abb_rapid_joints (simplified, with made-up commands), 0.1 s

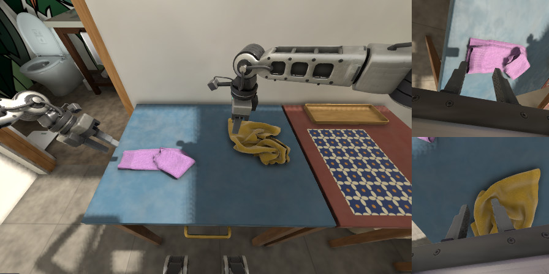R joints 91 26 -100 87 -88 80 -22, 482 -98 250, 0 1 -100, 99 -12 0, 39. L joints 78 72 -99 89 -61 60 9, 431 327 198, 5 -51 -86, 7 -86 51, 45. Torso joints 436. Base. Head 0 50. Camera 117 0 621, 64 0 -77, 0 -100 0
T_ROB_R: MoveAbsJ [91.0,26.5,-100.4,87.3,-88.4,79.6,-22.3], v10, fine, tool0;
T_ROB_R: g_MoveTo 39.0;
T_ROB_L: MoveAbsJ [78.1,71.5,-99.2,89.1,-61.3,60.4,9.3], v10, fine, tool0;
T_ROB_L: g_MoveTo 44.8;
Set_torso [435.8];
Set_base [0.0,0.0,0.0];
Set_head [0.1,49.9];

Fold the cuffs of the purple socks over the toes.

T_ROB_R: MoveAbsJ [90.2,33.0,-100.2,85.9,-88.6,77.9,-15.7], v300, fine, tool0;
T_ROB_L: MoveAbsJ [79.7,70.8,-100.4,91.5,-66.9,60.1,15.4], v100, fine, tool0;
T_ROB_L: g_MoveTo 47.8;
Set_base [-0.1,0.0,0.0];
Set_head [0.0,49.9];
